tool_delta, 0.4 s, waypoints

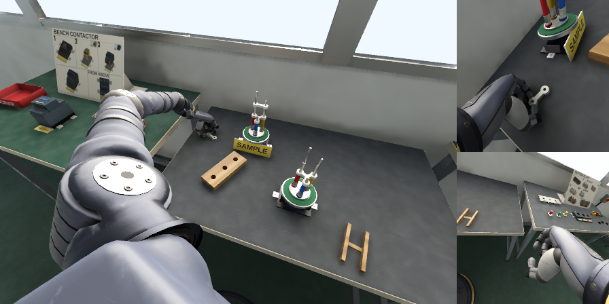R 495 364 -183, -17 97 20, 76 0 65, 11, tips 17 28 106, 18 66 108, 6 43 74, -10 40 66, -21 39 59. L -91 611 676, 10 98 -18, -87 0 -50, 6, tips 18 -31 106, 18 -60 108, 7 -44 72, -10 -40 64, -21 -39 58. Base. Head 50 47. Camera 606, 0 73 68, 100 0 0

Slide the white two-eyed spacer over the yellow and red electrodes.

R500501500500500500501t500500500i500500500m500500500r500500499l500500500 L501500497500501500494t499493496i502510494m500500495r500500495l501500497 B500500500 E498500
